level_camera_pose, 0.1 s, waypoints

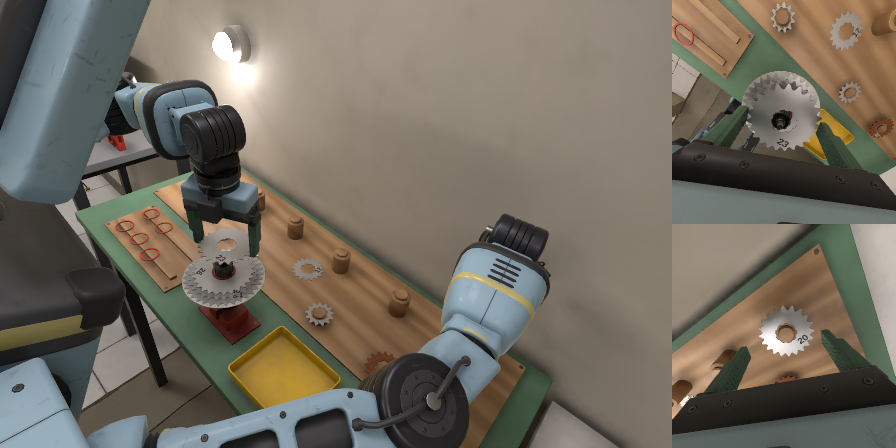R 303 560 432, -1 100 0, 45 1 -89, 99. L -149 465 509, 1 100 0, 97 -1 -25, 96. Base. Camera 652, 6 62 78, 100 -10 0
R576640358499600500545501411099 L463616377501600500597499475096 B500500500

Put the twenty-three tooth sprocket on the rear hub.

R576640358499600501545501411099 L462619374501600499597499476083
